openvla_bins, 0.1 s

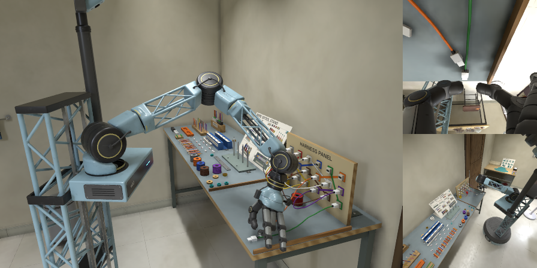R 207 363 1101, -35 93 9, 30 20 -93, 24, tips 0 -25 158, 30 124 157, 0 23 160, -30 125 157. Base. Camera 719, -4 -96 -29

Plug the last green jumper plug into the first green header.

127 130 130 128 128 128 41 128 128 128 128 128 128 128 128 128 128 128 128 128 128 128
